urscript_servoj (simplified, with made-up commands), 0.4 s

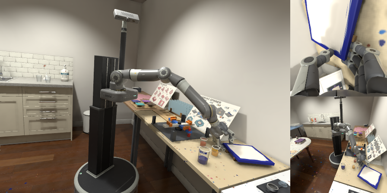R joints -15 75 -24 53 65 43 89, 920 154 37, 50 38 -78, -62 -47 -63, 30, tips 0 -27 176, 30 28 178, 0 27 179, -30 21 177. Torso joints 810. Base. Camera 961 -1026 516, -51 83 -20, 84 54 10
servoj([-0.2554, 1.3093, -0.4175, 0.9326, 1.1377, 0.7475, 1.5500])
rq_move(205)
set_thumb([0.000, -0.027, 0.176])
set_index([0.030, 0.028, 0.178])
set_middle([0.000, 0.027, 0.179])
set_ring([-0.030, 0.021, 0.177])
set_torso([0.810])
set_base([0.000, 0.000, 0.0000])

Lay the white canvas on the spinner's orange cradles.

servoj([-0.2438, 1.2612, -0.3861, 0.9885, 1.1704, 0.7317, 1.4913])
rq_move(231)
set_thumb([0.000, -0.019, 0.173])
set_index([0.030, 0.024, 0.177])
set_middle([0.000, 0.019, 0.177])
set_ring([-0.030, 0.019, 0.176])
set_base([0.000, 0.000, -0.0005])
